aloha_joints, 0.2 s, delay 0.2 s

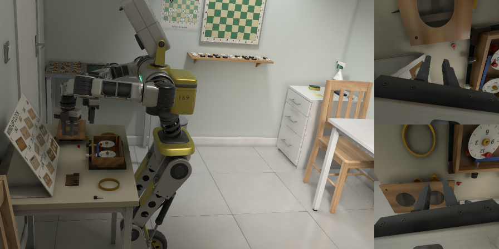R joints 56 52 -67 133 -110 99 65, 318 -175 111, 4 1 -100, -17 99 1, 27. L joints 93 -6 -112 74 -81 70 147, 422 -87 78, 0 0 -100, -94 35 0, 26. Torso joints 405. Base. Camera 330 1680 854, -24 -90 -37, -97 21 11
[1.618, -0.104, -1.957, 1.287, -1.407, 1.213, 2.567, 0.24, 0.978, 0.915, -1.166, 2.319, -1.917, 1.722, 1.129, 0.25, 0.405, 0.000, 0.000, 0.000]

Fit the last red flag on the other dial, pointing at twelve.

[1.611, -0.136, -1.958, 1.249, -1.401, 1.214, 2.653, 0.24, 0.976, 0.927, -1.150, 2.298, -1.874, 1.744, 1.198, 0.25, 0.405, 0.000, 0.000, 0.000]
